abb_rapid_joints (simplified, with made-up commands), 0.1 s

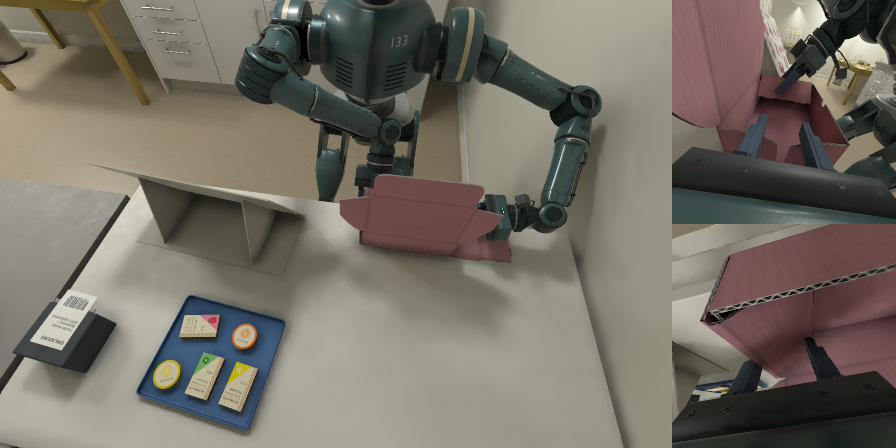R joints 106 -3 -117 111 -118 75 -57, 405 53 61, 58 -1 -81, 1 100 0, 57. L joints 36 73 -58 90 161 -72 68, 394 255 77, 0 -98 -18, -100 1 -7, 45. Torso joints 330. Base. Camera 891 44 738, -54 -10 -83, -16 99 -1
T_ROB_R: MoveAbsJ [106.5,-3.0,-117.1,111.3,-117.7,74.7,-57.0], v10, fine, tool0;
T_ROB_R: g_MoveTo 57.3;
T_ROB_L: MoveAbsJ [35.7,72.6,-58.3,90.4,160.5,-71.5,67.9], v10, fine, tool0;
T_ROB_L: g_MoveTo 44.8;
Set_torso [330.5];
Set_base [0.0,0.0,0.0];

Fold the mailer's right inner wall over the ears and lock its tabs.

T_ROB_R: MoveAbsJ [104.5,-3.2,-119.5,110.9,-120.1,74.1,-55.8], v150, fine, tool0;
T_ROB_R: g_MoveTo 44.8;
T_ROB_L: MoveAbsJ [35.7,72.0,-59.0,89.5,159.4,-71.3,68.4], v100, fine, tool0;
T_ROB_L: g_MoveTo 47.4;
Set_torso [329.6];
Set_base [0.0,0.1,0.0];
